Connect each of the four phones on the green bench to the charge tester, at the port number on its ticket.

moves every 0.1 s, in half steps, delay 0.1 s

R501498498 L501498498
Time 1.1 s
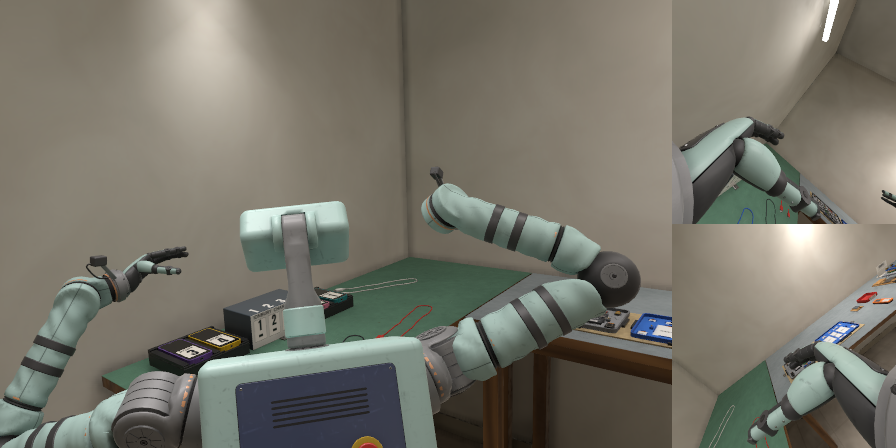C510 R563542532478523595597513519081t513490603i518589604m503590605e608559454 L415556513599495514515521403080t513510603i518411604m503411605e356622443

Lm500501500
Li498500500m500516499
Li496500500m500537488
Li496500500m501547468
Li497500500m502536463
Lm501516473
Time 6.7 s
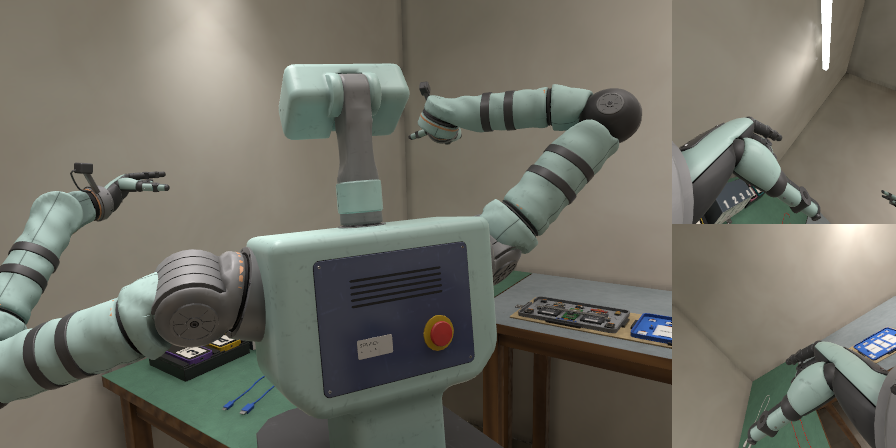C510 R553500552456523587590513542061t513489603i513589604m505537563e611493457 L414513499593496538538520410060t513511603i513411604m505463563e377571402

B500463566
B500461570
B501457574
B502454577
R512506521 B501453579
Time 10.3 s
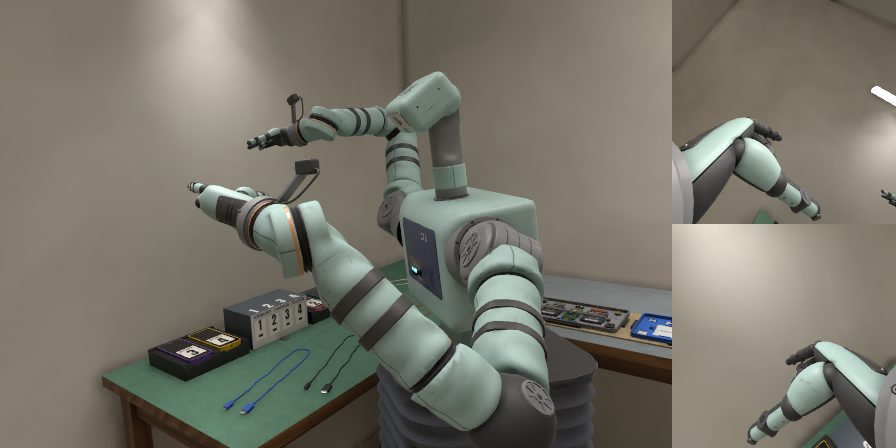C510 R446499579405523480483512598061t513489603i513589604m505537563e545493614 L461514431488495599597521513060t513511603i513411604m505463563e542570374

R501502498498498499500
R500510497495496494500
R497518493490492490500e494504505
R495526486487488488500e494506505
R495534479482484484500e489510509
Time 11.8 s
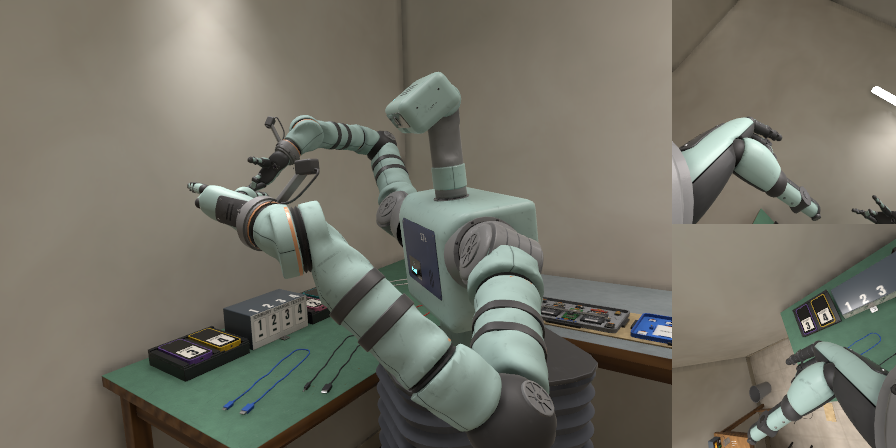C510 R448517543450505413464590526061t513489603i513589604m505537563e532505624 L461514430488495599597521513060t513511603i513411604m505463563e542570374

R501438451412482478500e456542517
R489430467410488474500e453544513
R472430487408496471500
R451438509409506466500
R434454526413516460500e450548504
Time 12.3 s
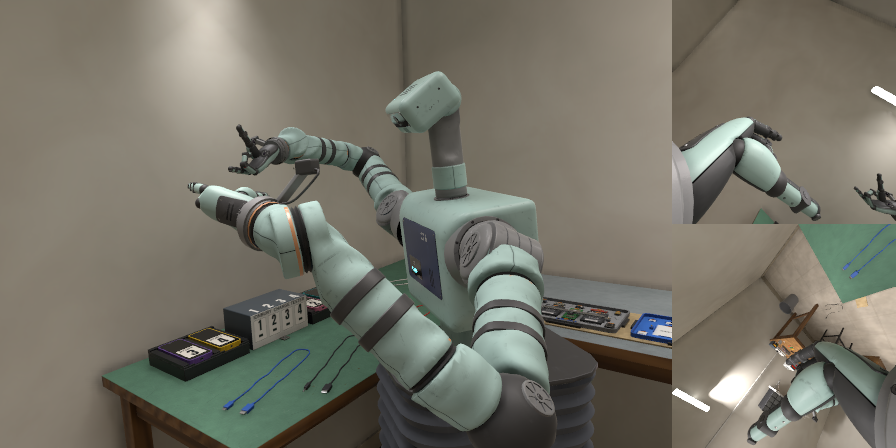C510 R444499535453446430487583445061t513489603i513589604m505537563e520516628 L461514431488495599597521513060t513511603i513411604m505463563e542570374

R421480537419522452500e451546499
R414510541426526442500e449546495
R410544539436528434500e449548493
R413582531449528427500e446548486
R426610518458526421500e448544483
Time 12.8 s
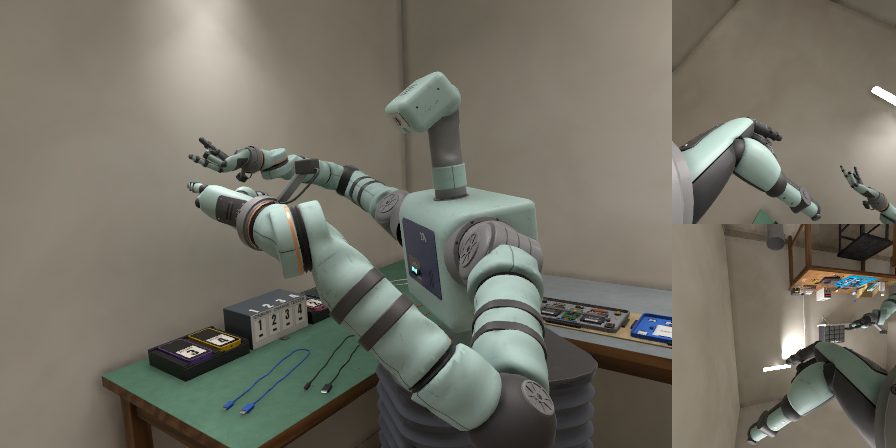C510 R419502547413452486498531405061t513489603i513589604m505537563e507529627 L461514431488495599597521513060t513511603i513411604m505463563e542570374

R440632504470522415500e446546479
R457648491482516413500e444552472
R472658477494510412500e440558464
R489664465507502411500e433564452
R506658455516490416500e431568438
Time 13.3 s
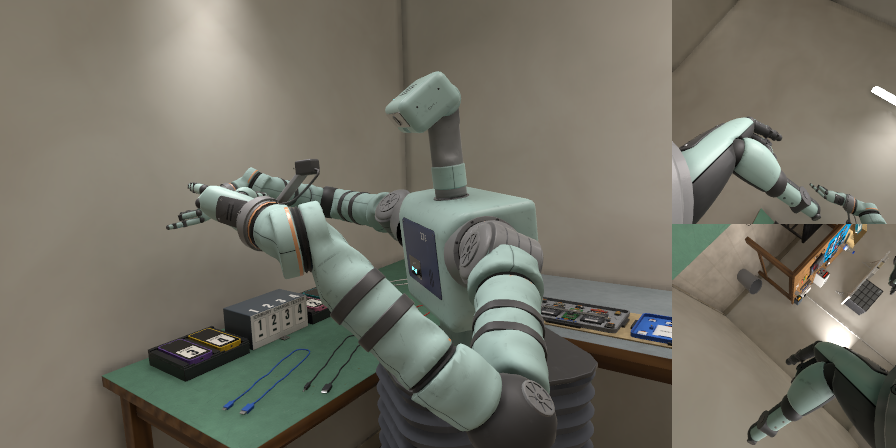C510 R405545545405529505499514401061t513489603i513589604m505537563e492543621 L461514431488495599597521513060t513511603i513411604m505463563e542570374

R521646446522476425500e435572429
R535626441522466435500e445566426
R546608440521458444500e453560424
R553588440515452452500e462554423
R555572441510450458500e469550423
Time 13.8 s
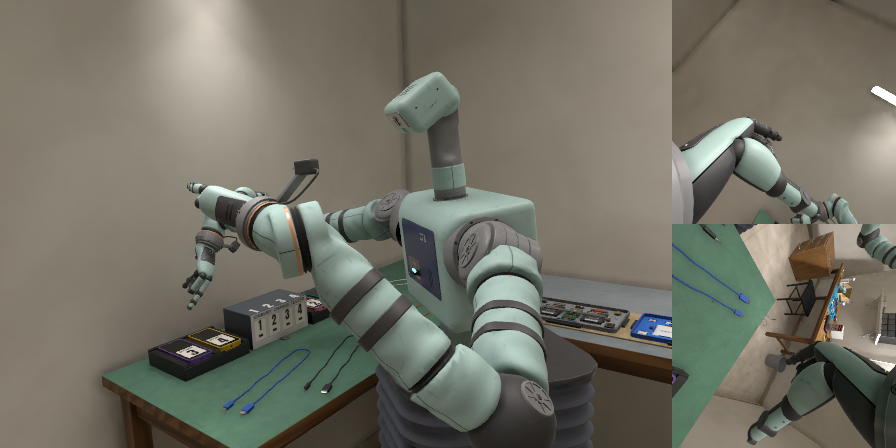C510 R414583529441581494540523411061t513489603i513589604m505537563e477561603 L461514430488495599597521513060t513511603i513411604m505463563e542570374

R556558447506448465500e475542428
R553548450503450472500e482536433
R549536456499456477500e487530439
R544526463498460482500e491524447
R537520470497466488500e493518455
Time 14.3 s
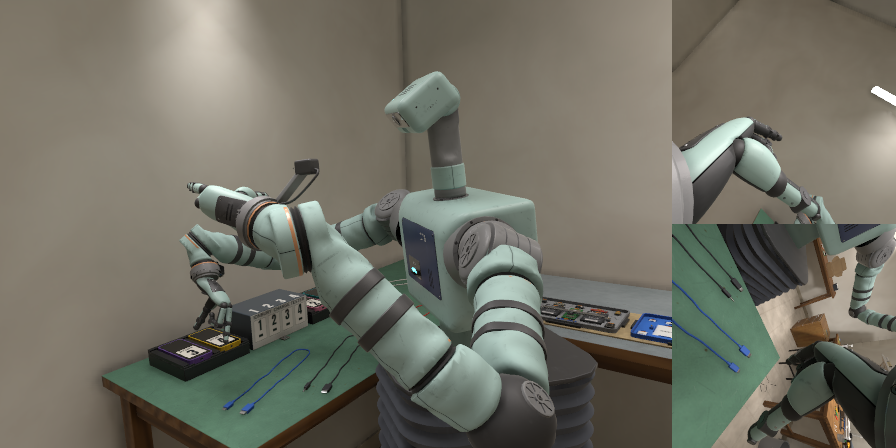C510 R428598514473593476580508440061t513489603i513589604m505537563e471573585 L461514430488495599597521513060t513511603i513411604m505463563e542570374

R526514477495474489500e496514465
R519508484496482492500e497510473
R513504492498490496500
R507500497498496499500
hold
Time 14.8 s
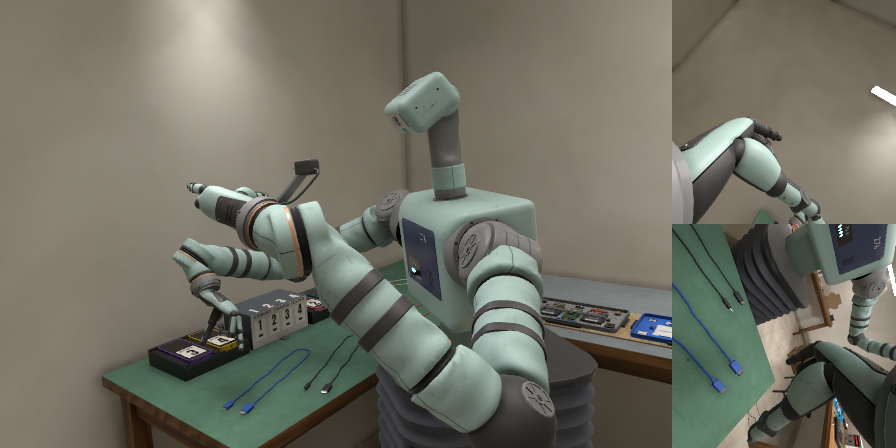C510 R434602509485594469590500457061t513489603i513589604m505537563e470576577 L461514430488495599597521513060t513511603i513411604m505463563e542570374

hold
hold
hold
R502496504
R504494505
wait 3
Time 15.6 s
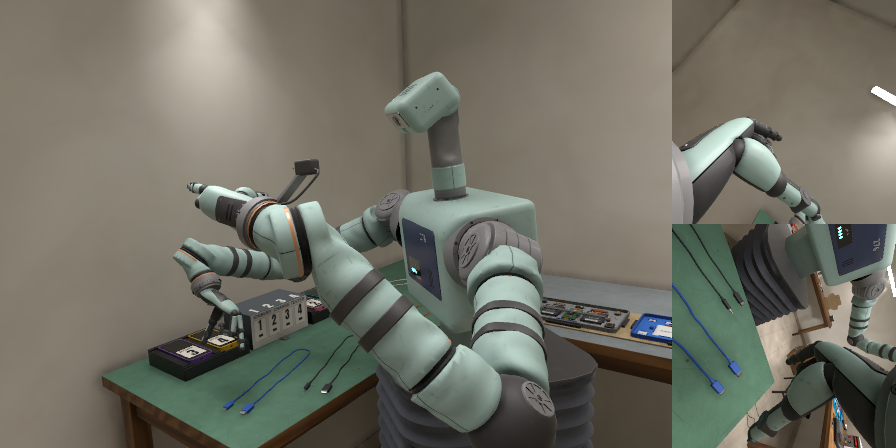C510 R435601509485594469590500457061t513489603i513589604m505537563e470576577 L461514430488495599597521513060t513511603i513411604m505463563e542570374

R502510501t500504501i500496501
R502526501t500508501i500491500
R502538501t500511496i500488494
R502544504t500513490i500486487
R503546502t500512487i500489488
R502546501t500510490i500490493
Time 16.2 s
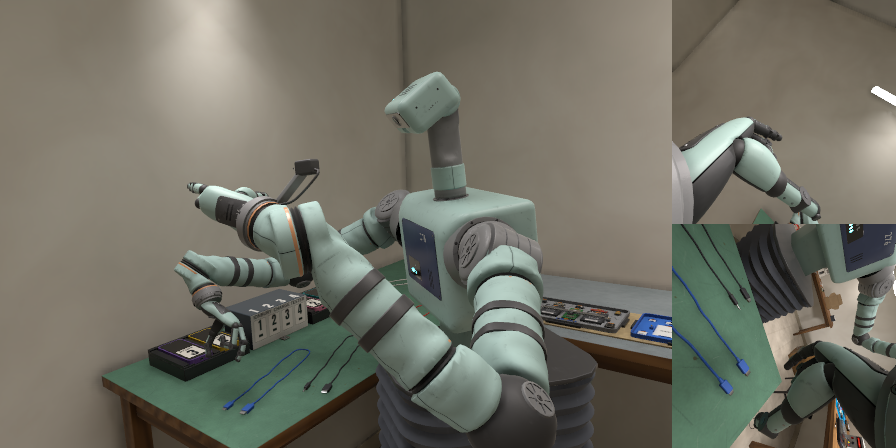C510 R434610509486594469590500457041t513502601i513574599m505537563e472581576 L461514430488495599597521513060t513511603i513411604m505463563e542570374

R502540501500500503500t501511494i501490497
R503534502t501510497i501493499
R503526502t501506499i501495500
R502520501t500502500i500496500
R502514501
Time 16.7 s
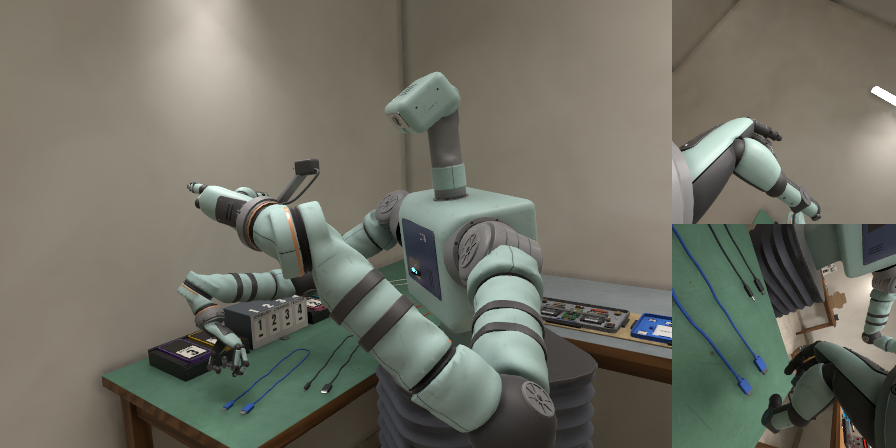C510 R435621509485594469590500457019t514517590i514560591m505537563e475586574 L461514430488495599597521513060t513511603i513411604m505463563e542570374

R502510501t500501500
R502506501t500503500
Rt500504499i501495499m500500499
Rt500501500i500500501m501500500
Rt500501500i500501500m500500501
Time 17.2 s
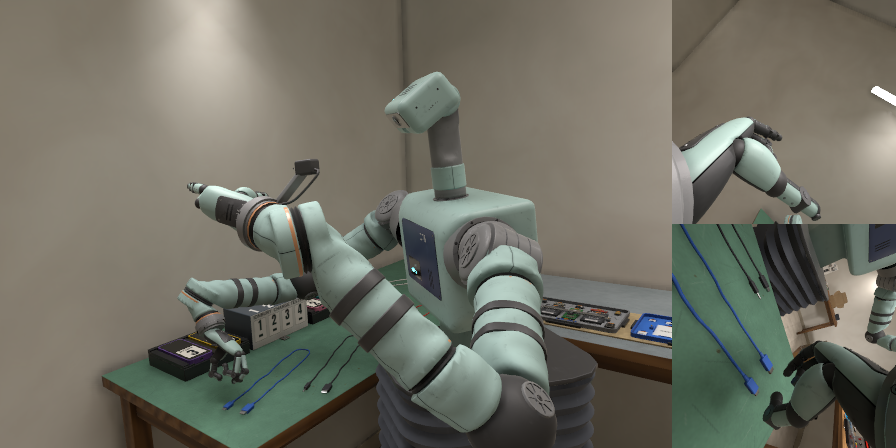C510 R434624509485594469590500457014t514520590i514557591m505537562e476588573 L461514430488495599597521513060t513511603i513411604m505463563e542570374

Rm500500501
hold
hold
R503520502497498493500
R506542502493496485500
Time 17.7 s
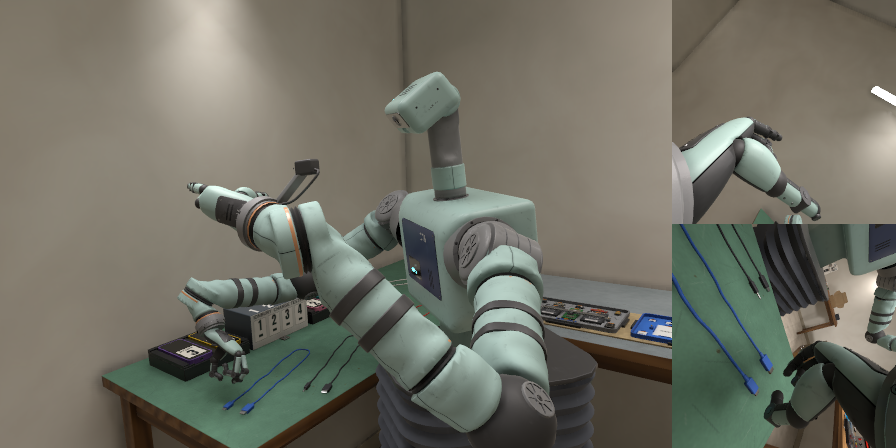C510 R434624509485594469590500457014t514521590i514558591m505537563e476588573 L461514430488495599597521513060t513511603i513411604m505463563e542570374

R504548501493496485500
R503546502495498489500
R503536502
R503522502t500503500i500497500
R503510502t501505500i501495500
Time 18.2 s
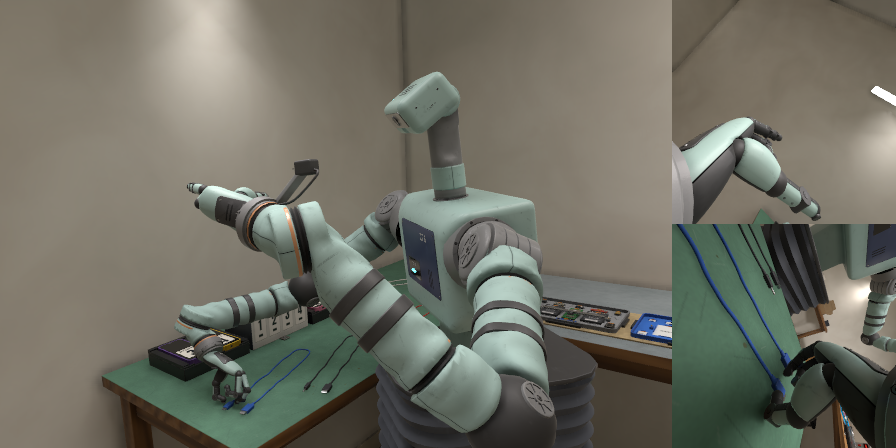C510 R435637509496593465591489459013t514521590i514558591m505537563e477590568 L461514430488495599597521513060t513511603i513411604m505463563e542570374

R502502501
Ri500495500
R502500501i500495500
Ri500495500
Rt501502500i501495500
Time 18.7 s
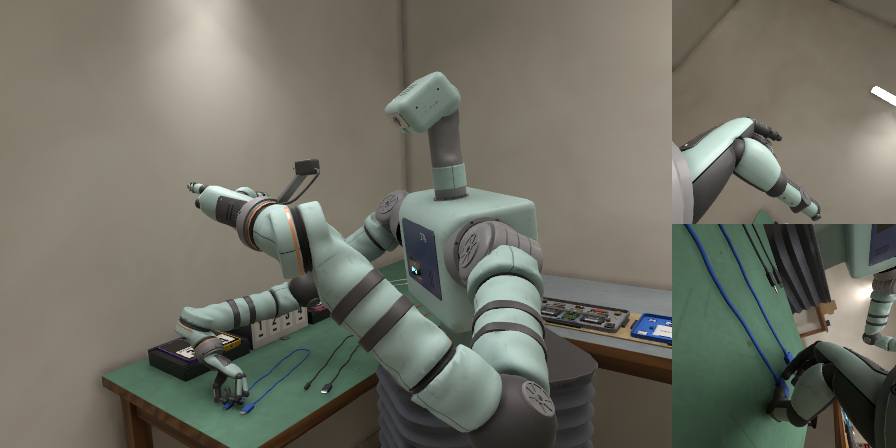C510 R435638509495593465591489459005t514526590i515550592m505537563e477591567 L461514430488495599597521513060t513511603i513411604m505463563e542570374

Rt500499501i500499500
Rt501502499i501497498m500500499
Rt501506498i501494496m500500497
Rt502509496i502491495
Ri501492496m500500497
R503496502t502512495i502489494m500500497
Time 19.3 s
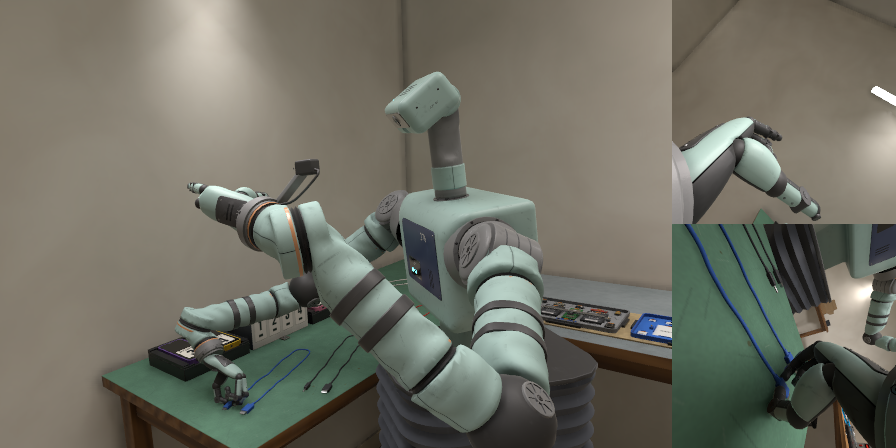C510 R435638509495594465591489459003t514526589i516548591m505537561e477591567 L461514430488495599597521513060t513511603i513411604m505463563e542570374

R502478504500510500500t502515493i502486491
R501458506500520500500t502514493i503487492m500500497
R500450510502534501500t502510496i502490495
R497450515503548500500t502511495i502489494m500500497e524514549
R495458521503554500500t502513494i502488493
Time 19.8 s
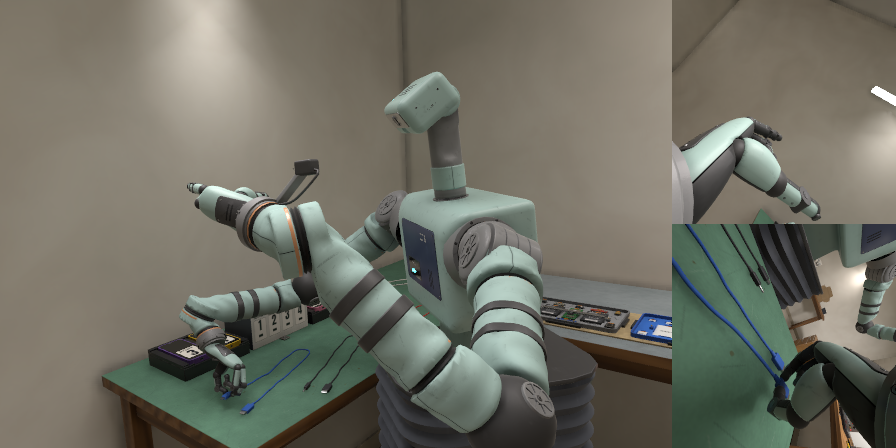C510 R435631510489594467584491446003t514527590i515548592m505537556e479592574 L461514430488495599597521513060t513511603i513411604m505463563e542570374

R492466524502554501500t502515493i503486492m500500498
R491474526502554501500t502516491i503485490m500501498
R488480526503554500500t502512494i502488493
R487486528504554501500t501508496i501492495m500501498
R488488531503554502500e530514527
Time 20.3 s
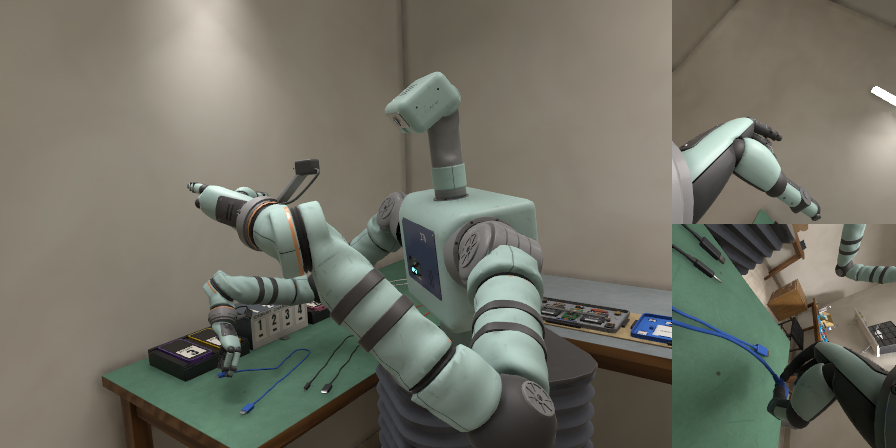C510 R432623516475595480545493411003t514527590i515548592m505538553e487595587 L461514430488495599597521513060t513511603i513411604m505463563e542570374

R488492531502554501500e529516521
R488496531503554500500e524514518
R486496529504554501500e522512514
R483498530503554502500e520512507
R482498532503554502500e516512502
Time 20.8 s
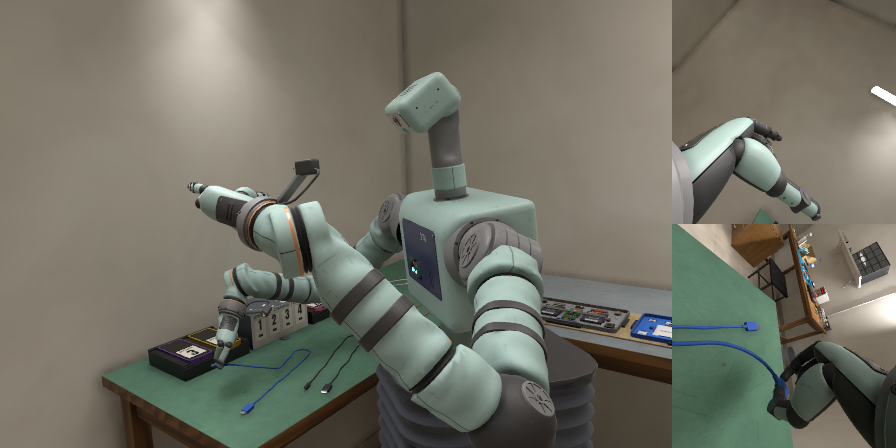C510 R428621525469595499495497400004t514527590i515548592m505538552e494599593 L461514430488495599597521513060t513511603i513411604m505463563e542570374

R481500530504554501500t501509496m500500501e512512494
R475504531504554501500t501511495i502490494
R471506533504552501500t502512494i503488493
R469508532504542501500t502514493i503487492
R470506528503528502500t502516492i503486491
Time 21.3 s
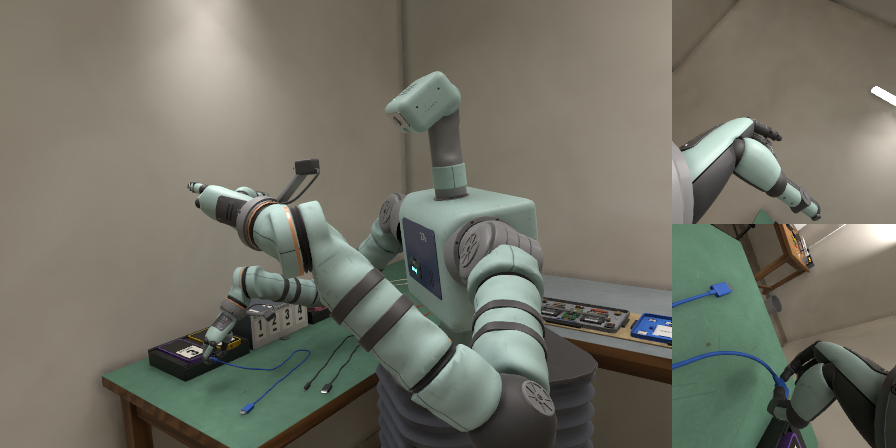C510 R421623534472594517446500416004t514527590i515548592m505538553e497602592 L461514430488495599597521513060t513511603i513411604m505463563e542570374

R478504521502514501500t503517491i504484489
R488502513t502515492i503486491
R497500508t502511495i502490494m500500499
Rt501508496i502492495
hold
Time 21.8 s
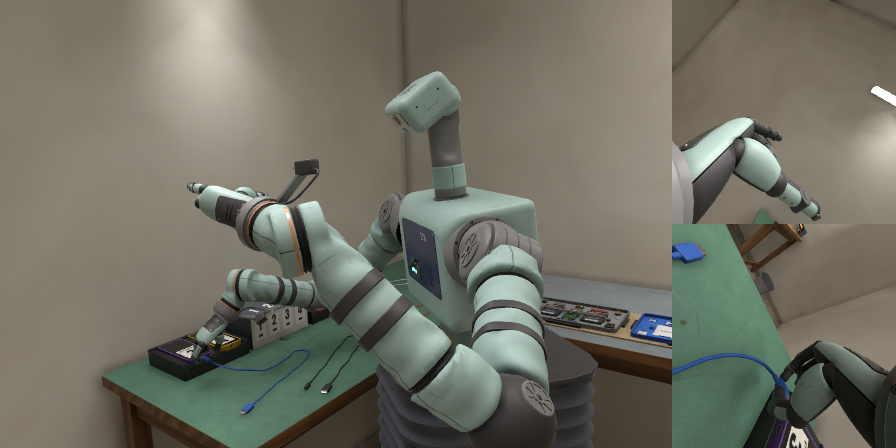C510 R415624539474594522435501424004t514527590i515548592m505538553e496602591 L461514430488495599597521513060t513511603i513411604m505463563e542570374

hold
Rm500500501
hold
hold
R503502512494504498500
R505508524491506496500
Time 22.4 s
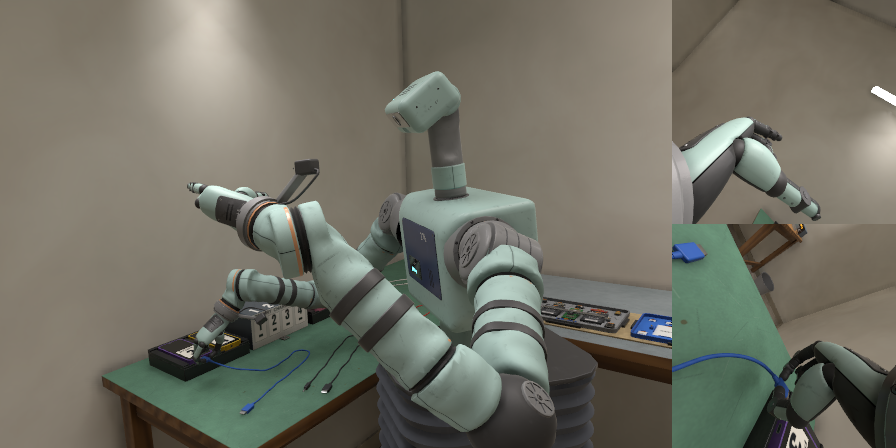C510 R415624539474594522436501424004t514527590i517548592m505538553e496602591 L461514430488495599597521513060t513511603i513411604m505463563e542570374

R503510530489506495500
R502508531489506495500
R498506526
R494502518
R493500513
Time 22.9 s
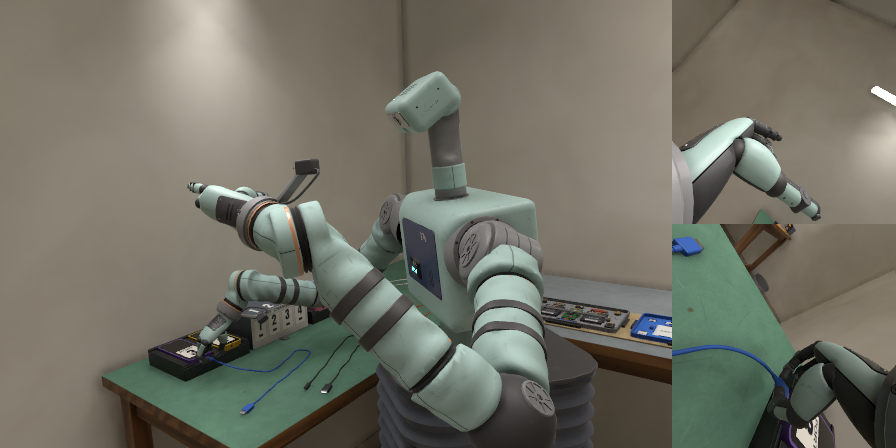C510 R416627546479597515432497427004t514527590i517548592m505538553e500602595 L461514431488495599597521513060t513511603i513411604m505463563e542570374

R495498506
R496496505
hold
hold
hold
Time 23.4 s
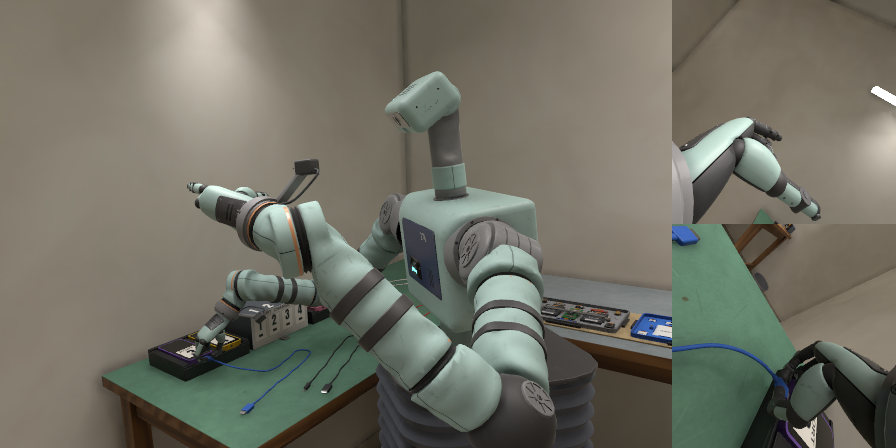C510 R414628548479597516432497427004t514527590i517548592m505538553e499601595 L461514430488495599597521513060t513511603i513411604m505463563e542570374

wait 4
R502498501500498500500t502512495i501489494
R499498502t503513493i502487492
R498498503504496501500t503515493
R498498503508494503500
R498498503508492503500
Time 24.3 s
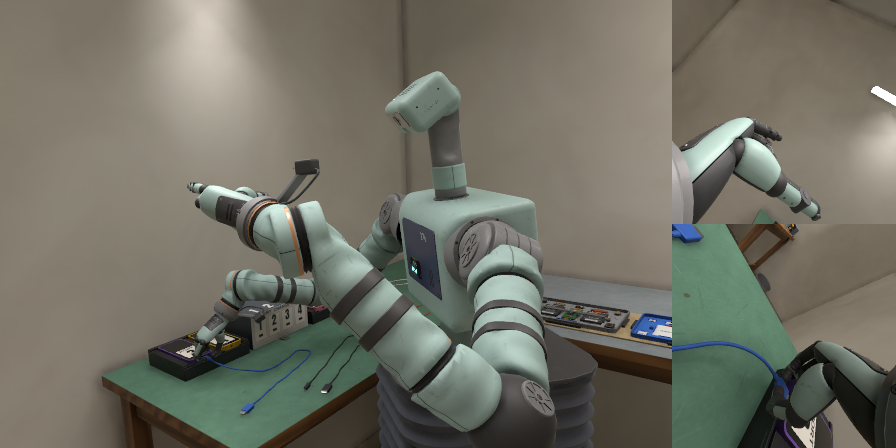C510 R414628548478596517434498425004t515527591i515548592m505538553e499601595 L461514430488495599597521513060t513511603i513411604m505463563e542570374

R498500506508492503500
R498500506508492503500t501516491i503485491
R496500505506494502500t501519489i504483488
Rt501521487i505481486
R496498505500498500500t501523484i505479483
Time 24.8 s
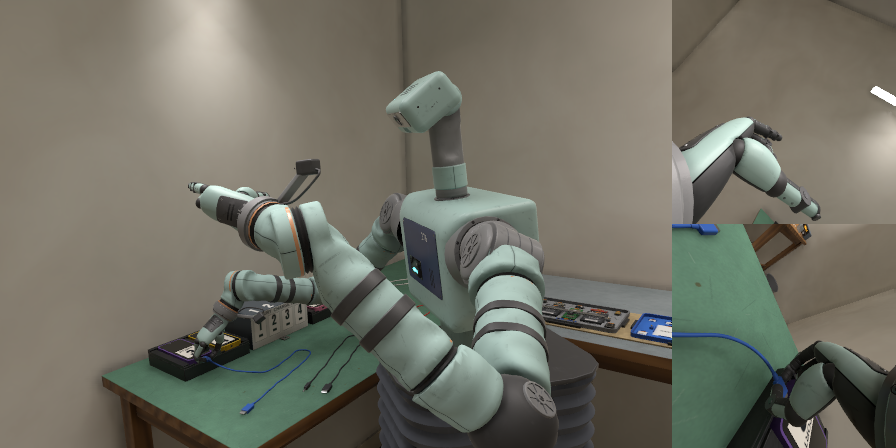C510 R413628548475594522439502421003t517527591i515548592m505538553e498600596 L462514430488495599597521513060t513511603i513411604m505463563e542570374

Rt501526482i506477481
R498498506t501527479i506475478
hold
hold
hold
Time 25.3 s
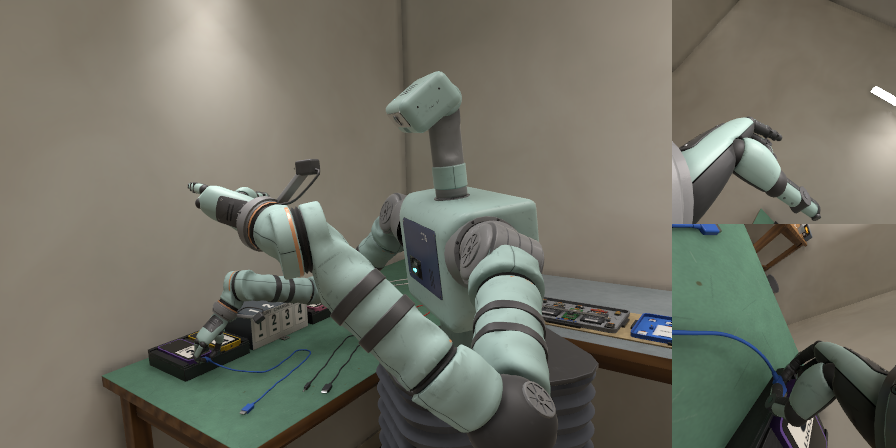C510 R413628549475594522440502420003t518528591i515548592m505538553e497600596 L461514430488495599597521513060t513511603i513411604m505463563e542570374

hold
hold
hold
hold
R499500504t499517490i503483489
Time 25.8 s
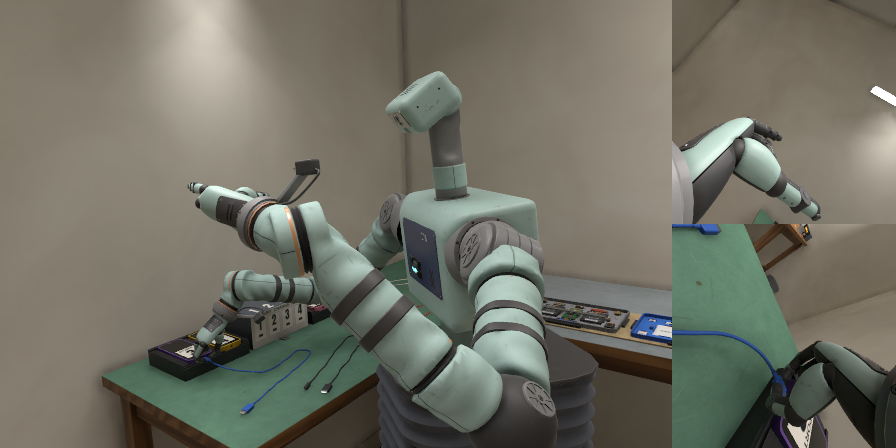C510 R413628549475594522440502420003t518528591i515548593m505538553e497600596 L461514430488495599597521513060t513511603i513411604m505463563e542570374

R500502503t500502499i500498499
R500504500t500499500i500501500
Rt500498500i500502500
R502500501t500498500i500502500
R502500501t500497500i500502500
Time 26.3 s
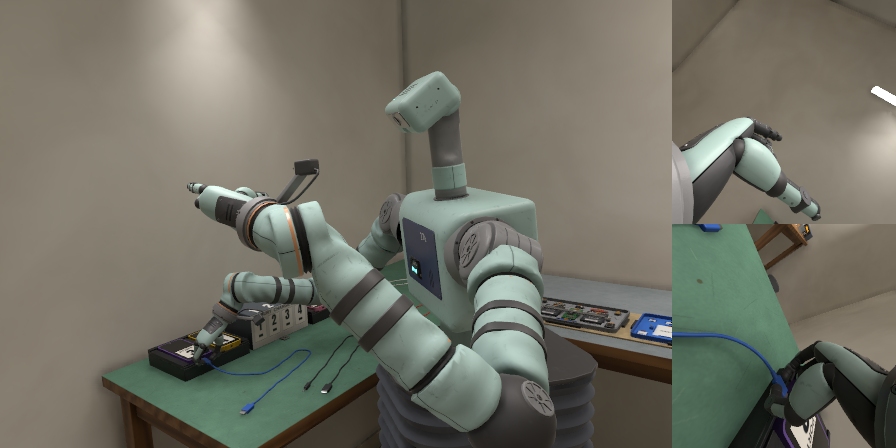C510 R413629549475594522439502420005t518526591i515550593m505538553e498600595 L461514430488495599597521513060t513511603i513411604m505463563e542570374

Rt499494499i499506499m500499503
Rt498497500i499505499m500500505
Rt497499500i499503499m500500505
Rt498501500m500500505
R504498501m500499504
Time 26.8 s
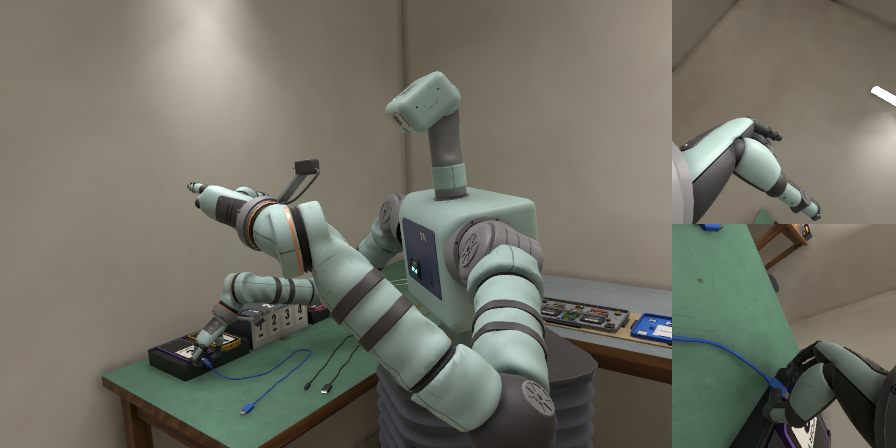C510 R413630549475594522439502420011t516523591i514556592m505538558e498600595 L461514430488495599597521513060t513511603i513411604m505463563e542570374

R517506493t499501500m500499504
R529510487497498500500t499503500i500497500
R523506489496498499500t500505500i501495500
R510500497t500504500i501495500
R500498503498498499500t500503500i501495500
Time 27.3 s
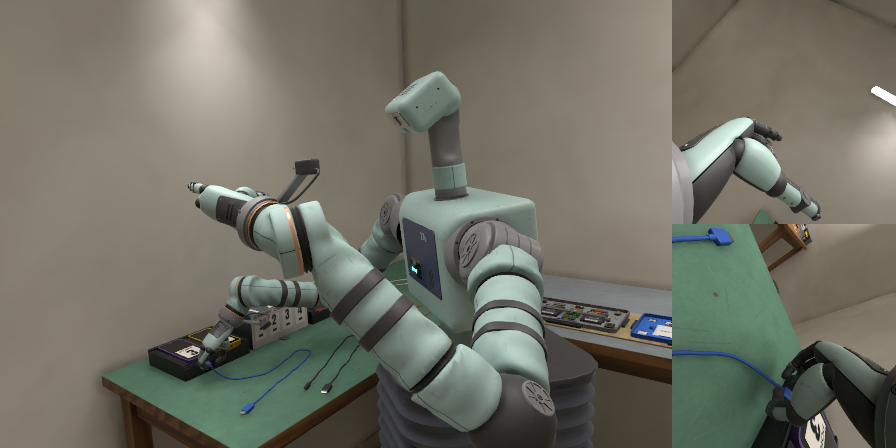C510 R417631546475595520440501420006t515526591i515552592m505536562e501602596 L461514430488495599597521513060t513511603i513411604m505463563e542570374

Ri501495500e499504494
Ri501495500
Rt500502500i500495500
Rt500503500i500495499
Rt500504500
